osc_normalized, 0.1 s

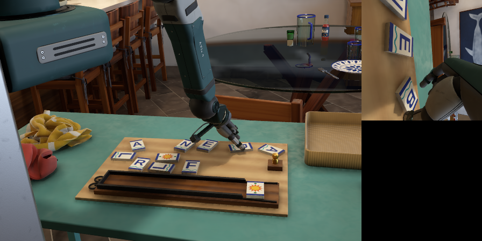R 688 47 37, 43 -43 -80, 72 70 1, 35, tips 16 12 124, 15 82 125, 6 43 74. Base. Camera -256 -573 590, 68 62 -39, 65 -76 -7

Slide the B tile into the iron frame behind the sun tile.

[0.004, -0.003, 0.010, 0.118, 0.083, -0.135, 0.27, -0.002, -0.012, 0.000, 0.002, 0.010, 0.000, 0.000, 0.000, 0.000, 0.000, 0.000, 0.000]
